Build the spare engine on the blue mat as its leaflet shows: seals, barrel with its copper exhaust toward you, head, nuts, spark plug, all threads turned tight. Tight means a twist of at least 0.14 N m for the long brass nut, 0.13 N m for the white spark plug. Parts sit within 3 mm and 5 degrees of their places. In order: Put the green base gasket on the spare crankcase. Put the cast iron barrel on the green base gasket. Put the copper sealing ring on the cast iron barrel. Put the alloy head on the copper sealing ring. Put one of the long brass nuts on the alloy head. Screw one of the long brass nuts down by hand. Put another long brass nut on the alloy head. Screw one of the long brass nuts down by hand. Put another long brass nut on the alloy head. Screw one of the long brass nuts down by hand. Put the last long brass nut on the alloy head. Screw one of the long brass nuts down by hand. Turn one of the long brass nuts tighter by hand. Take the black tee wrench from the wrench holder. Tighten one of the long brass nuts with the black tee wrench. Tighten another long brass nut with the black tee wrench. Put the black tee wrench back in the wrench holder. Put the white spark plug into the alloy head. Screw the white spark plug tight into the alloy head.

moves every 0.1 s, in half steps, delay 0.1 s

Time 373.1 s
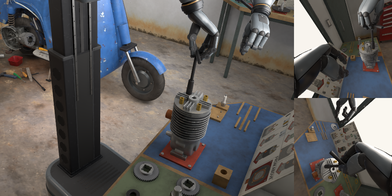C534 R548597463483596480598517501000t517538623i524552624m506554624r487557620e469504427 L597604496475596485495514599008t517470623i525437625m506456575r487460566e571533600

R498498501499514498500
R500498503499524498500
R501498502500532500500
R503498500498536501500
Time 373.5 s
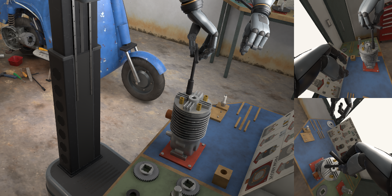C534 R548597463481597483597517483000t517538623i524552624m506554624r487557620e471503429 L597604496475596485495514599008t517470623i525437625m506456575r487460566e571533600

R503498500498538501500
R503498500500538500500
R502498499500538500500
R502498499500538500500
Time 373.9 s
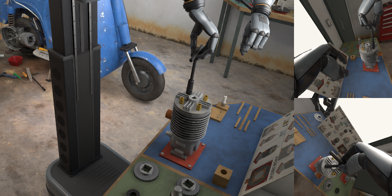C534 R548597463476597489588516456000t517538623i524552624m506554624r487557620e476502432 L598604496475596485495514599008t517470623i525437625m506456575r487460566e571533600

R502498499501538502500
R502498499501538502500
R502500499498538501500e522498519
R502500499498538501500
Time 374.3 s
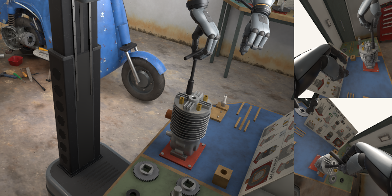C534 R549597463474596496572517432000t517538623i524552624m506554624r487557620e480503436 L597604495475596485495514599008t517470623i525437625m506456575r487460566e571533600

R500498500500538500500
R499498498500538500500
R500500497500538500500t500526487i499487494
R500500497501536502500
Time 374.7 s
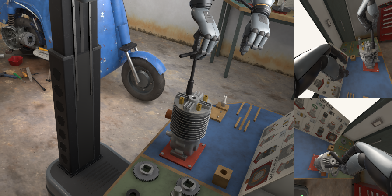C534 R549597463475597504549516414000t517538623i524551624m506554624r487557620e484504438 L597604496475596485495514599008t517470623i525437625m506456575r487460566e571533600

R500498497500536503500
R500498497498538501500
R499498498500538500500
R499498498501538502500
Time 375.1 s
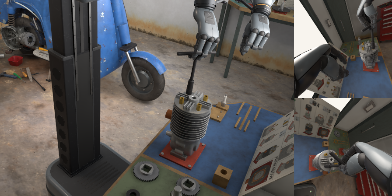C534 R549597462476597511522516404000t517538623i524551624m506554624r487557620e486506440 L598604496474596485495514599008t517470623i525437625m506456575r487460566e571533600

R499498498501538502500
R498498497500536500500
R498500497500536500500
R499500498501538502500
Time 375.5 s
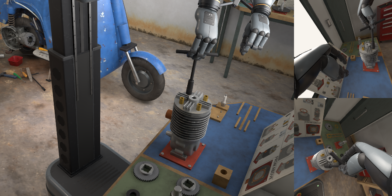C534 R549597462481597517494516402000t517538623i524551624m506554624r487557620e488509441 L597604495475596485495514599008t517470623i525437625m506456575r487460566e571533600

R499498498501538502500
R499498498500538503500
R498500497501538502500e506508505
R496498498501538502500
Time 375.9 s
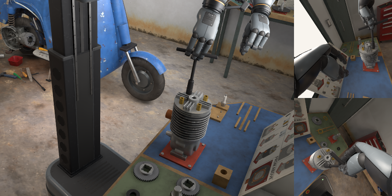C534 R549597461486596522466517408000t516538623i524551624m506554624r487557620e490512442 L598604495475596485495514599008t517470623i525437625m506456575r487460566e571533600

R496498498500538500500
R499498498500538500500
R496498498501538502500
R496498498501538502500
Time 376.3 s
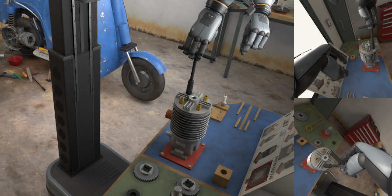C534 R549597461493596525440516422000t516538623i524551624m506554624r487557620e490514442 L597604496475596485495514599008t517470623i525437625m506456575r487460566e571533600

R498498497500538500500
R497498500500538500500
R497498500501538502500
R496498498501538502500
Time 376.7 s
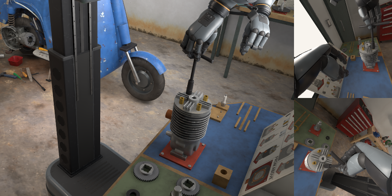C534 R549597461501597526420516442000t516538623i524551624m506554624r487557620e490517441 L597604496475596485495514599008t517470623i525437625m506456575r487460566e571533600

R496498498500538500500
R496498498500538500500
R496498501501538502500
R496498501501538502500
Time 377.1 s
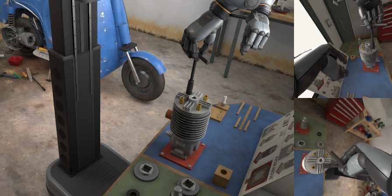C534 R548597461508597525407516468000t516538623i524551624m506554624r487557620e489519438 L597604496475596485495514599008t517470623i525437625m506456575r487460566e571533600

R497498500500538500500
R497498500500538500500
R496498501500536500500
R496498501500536500500
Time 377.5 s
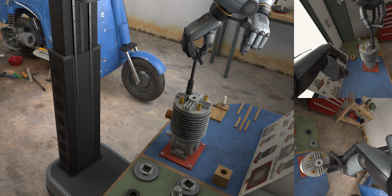C534 R548597461515597521401516496000t516538623i524551624m506554624r487557620e486521435 L597604496474596485495514599008t517470623i525437625m506456575r487460566e571533600

R497498500500538500500e485496486
R497498500502538499500
R496496501500538500500
R497496502501538502500
